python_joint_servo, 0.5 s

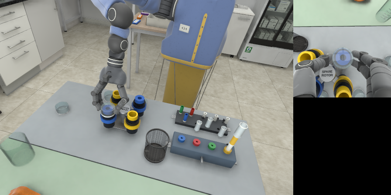R joints 116 36 -116 106 -65 -3 -116, 858 -176 1018, 38 3 -92, 8 -100 0, 50, tips 0 -36 176, 15 36 177, -15 36 177. Torso joints 648. Base. Camera 1322 144 1549, -73 -25 -64, -39 92 9
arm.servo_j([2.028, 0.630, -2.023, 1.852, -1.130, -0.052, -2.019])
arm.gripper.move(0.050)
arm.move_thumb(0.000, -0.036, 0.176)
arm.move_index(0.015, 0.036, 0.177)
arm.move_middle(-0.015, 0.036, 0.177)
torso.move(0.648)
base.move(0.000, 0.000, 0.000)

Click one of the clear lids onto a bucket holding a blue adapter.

arm.servo_j([2.047, 0.628, -2.027, 1.854, -1.138, -0.030, -2.015])
arm.gripper.move(0.036)
arm.move_thumb(0.000, -0.011, 0.168)
arm.move_index(0.015, 0.017, 0.174)
arm.move_middle(-0.015, 0.017, 0.173)
torso.move(0.647)
